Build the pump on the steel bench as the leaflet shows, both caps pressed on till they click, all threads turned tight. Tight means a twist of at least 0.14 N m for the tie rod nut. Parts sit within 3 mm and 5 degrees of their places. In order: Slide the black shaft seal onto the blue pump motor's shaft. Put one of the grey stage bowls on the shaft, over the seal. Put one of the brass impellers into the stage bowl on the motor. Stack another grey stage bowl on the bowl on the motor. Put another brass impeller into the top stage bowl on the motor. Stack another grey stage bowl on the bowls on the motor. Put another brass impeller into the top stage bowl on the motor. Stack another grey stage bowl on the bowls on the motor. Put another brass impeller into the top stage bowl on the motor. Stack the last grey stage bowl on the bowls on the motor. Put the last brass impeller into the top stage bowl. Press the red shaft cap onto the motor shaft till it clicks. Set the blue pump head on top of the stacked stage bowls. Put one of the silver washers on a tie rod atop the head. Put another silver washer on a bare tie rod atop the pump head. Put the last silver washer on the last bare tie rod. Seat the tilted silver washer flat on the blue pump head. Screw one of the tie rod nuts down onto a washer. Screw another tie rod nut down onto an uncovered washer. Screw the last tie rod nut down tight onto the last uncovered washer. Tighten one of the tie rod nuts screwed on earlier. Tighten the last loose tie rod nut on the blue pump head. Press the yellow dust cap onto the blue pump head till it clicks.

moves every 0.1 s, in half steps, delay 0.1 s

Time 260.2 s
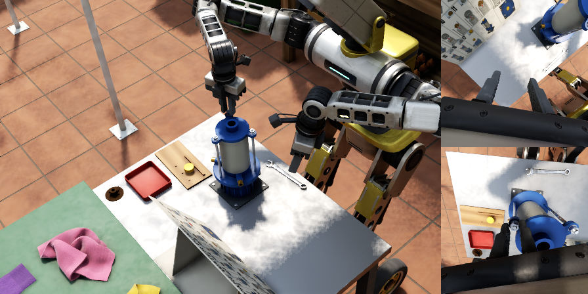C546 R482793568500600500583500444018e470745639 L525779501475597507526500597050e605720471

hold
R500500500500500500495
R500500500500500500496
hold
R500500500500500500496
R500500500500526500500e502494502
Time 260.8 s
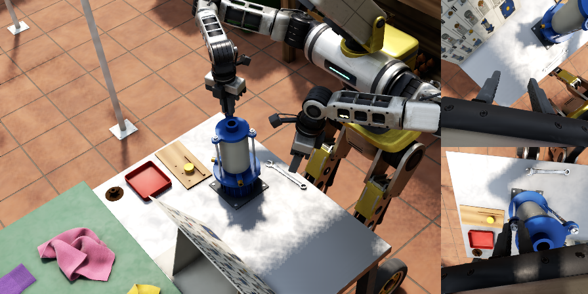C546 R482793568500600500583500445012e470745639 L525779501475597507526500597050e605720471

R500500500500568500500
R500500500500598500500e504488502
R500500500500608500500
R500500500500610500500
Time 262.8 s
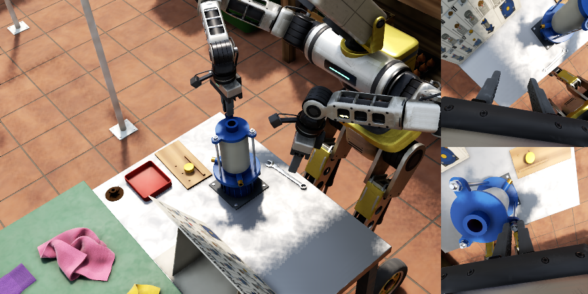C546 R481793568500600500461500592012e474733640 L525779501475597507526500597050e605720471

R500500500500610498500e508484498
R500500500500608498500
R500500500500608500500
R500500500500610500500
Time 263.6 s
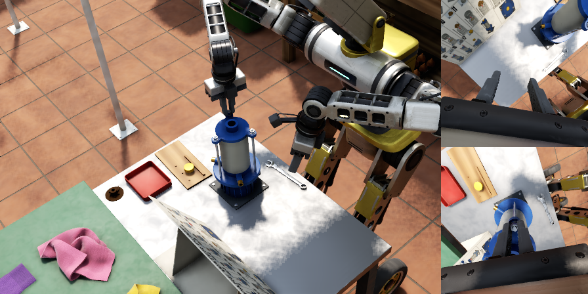C546 R481793568500600500592500539012e477726639 L525779501475597507526500597050e605720471

R500500500500502500500
hold
hold
R500500500500500500510
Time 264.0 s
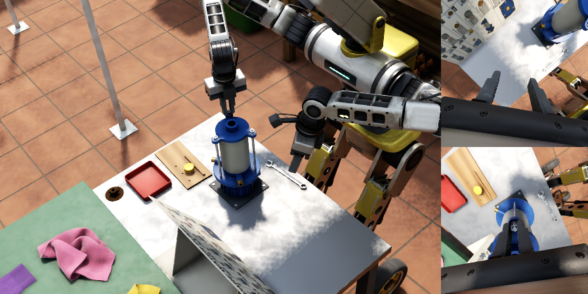C546 R481793568500600500594500534012e477726639 L525779501475597507526500597050e605720471

R500500500500500500506
hold
hold
R500500500500474500500
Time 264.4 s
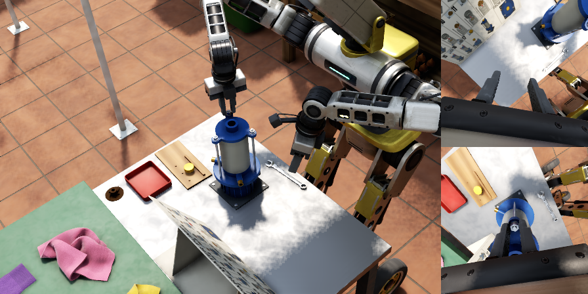C546 R482793568500600500594500534018e477726639 L525779501475597507526500597050e605720471

R500500500500432500500
R500500500500404500500
R500500500500394500500e494514500
R500500500500394500500
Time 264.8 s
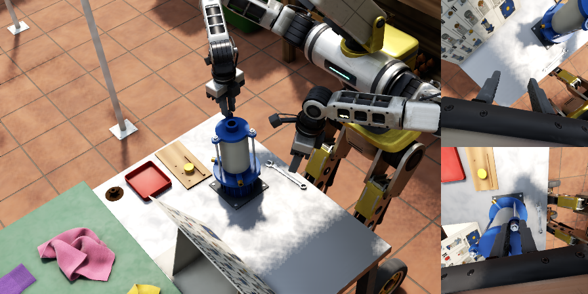C546 R482793568500600500571500570018e476729639 L525779501475597507526500597050e605720471

R500498500500394500500
R500500500500392500500
R500500500500392500500e494512500
R500500500500394500500
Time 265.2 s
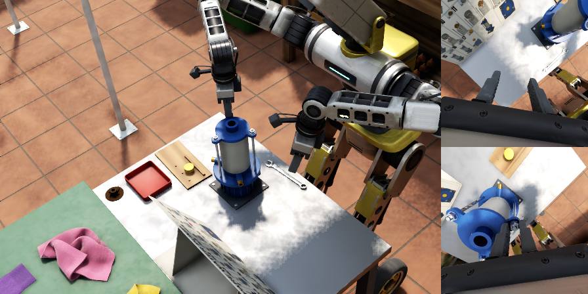C546 R481793568500600500489500599018e474732640 L525779501475597507526500597050e605720471

R500500500500394502500
R500502500500392500500e494514500
R500500500500392500500
R500500500500394500500e496510502
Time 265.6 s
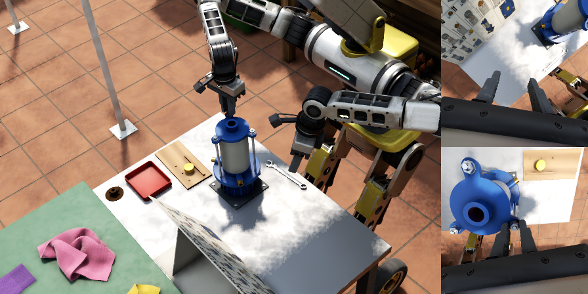C546 R481793568500600500421500561018e473735639 L525779501475597507526500597050e605720471

R500500500500394500500
R500500500500392500500
R500500500500392500500e496512500
R500500500500392500500
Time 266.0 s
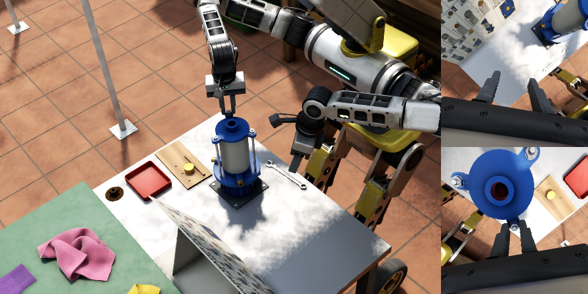C546 R481793568500600500401500485018e472738639 L525779501475597507526500597050e605720471

R500500500500394500500e498506500
R500500500500394500500
R500500500500392500500
R500500500500392500500
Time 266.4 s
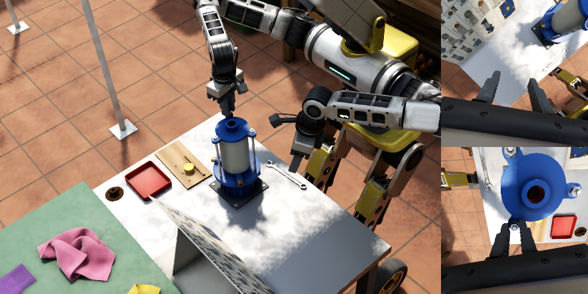C546 R482793568500600500442500418018e471740639 L525779501475597507526500597050e605720471

R500500500500394500500e498506500
R500500500500394500500
R500500500500392500500
R500502500500392500500e498508498
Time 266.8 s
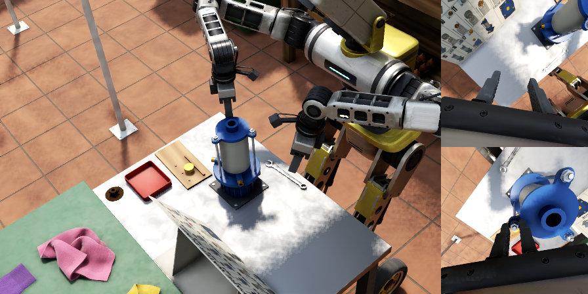C546 R482793568500600500519500402018e470742639 L525779501475597507526500597050e605720471

R500500500500394500500
R500500500500418500500
R500500500500460500500
hold
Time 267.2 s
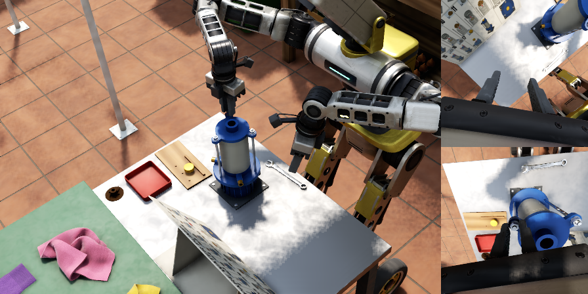C546 R481793568500600499576500435018e470744639 L525779501475597507526500597050e605720471

hold
R500500500502500500495
hold
R500500500500500500496
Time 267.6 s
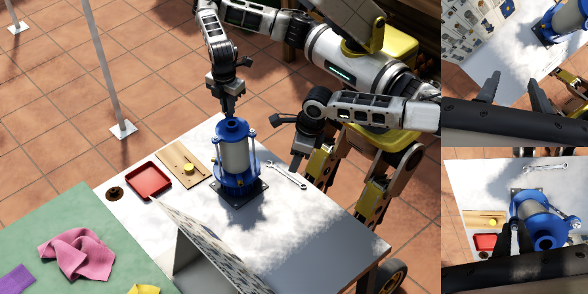C546 R481793568500600500577500436013e470744639 L525779501475597507526500597050e605720471

hold
R500500500500500500496
hold
R500500500500524500500
R500500500500568500500
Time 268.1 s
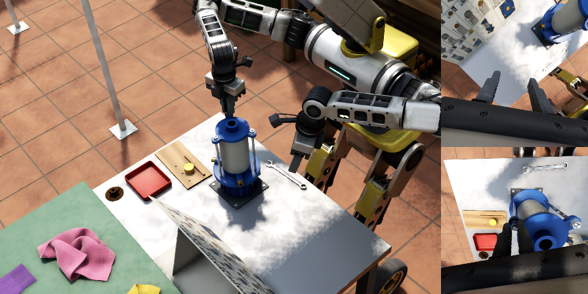C546 R481793568500600500575500434012e470744639 L525779501475597507526500597050e605720471

R500500500500596500500e504488502
R500500500500606500500
R500500500500606500500
R500500500500606500500e504488502
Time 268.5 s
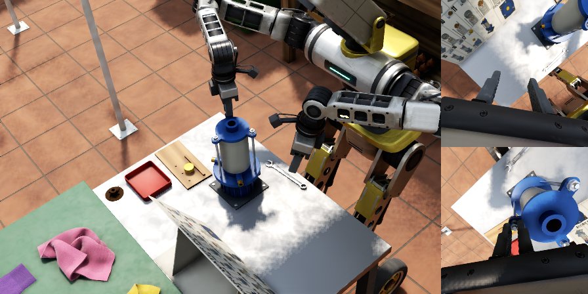C546 R481793568500600500514500401012e470742639 L525780501475597507526500597050e605720471

R500500500500608500500
R500500500500608500500
R500500500500606500500e504488500
R500500500500606500500
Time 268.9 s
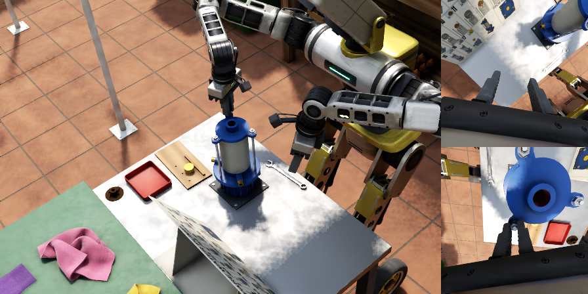C546 R481793568500600500439500421012e471741639 L525779501475597507526500597050e605720471

R500500500500608500500
R500500500500608500500e504488500
R500500500500606500500
R500500500500606500500
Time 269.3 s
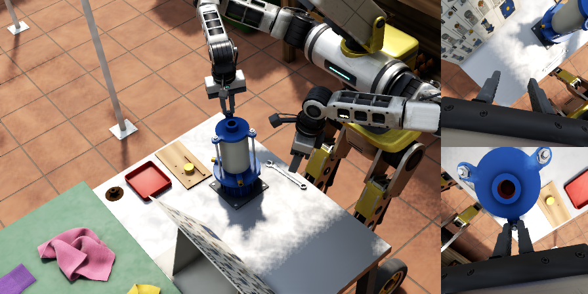C546 R481793568500600500401500489012e472738640 L525779501475597507526500597050e605720471

R500500500500608500500e506486498
R500500500500608500500
R500500500500606500500
R500500500500606500500e506486498
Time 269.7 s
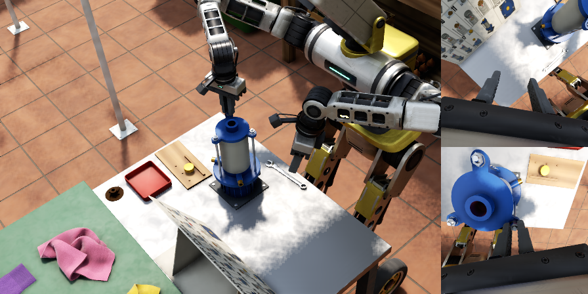C546 R482793568500600500423500564012e473735640 L525780501475597507526500597050e605720471

R500500500500608500500
R500500500500608500500
R500500500500606500500e506484498
R500500500500606500500
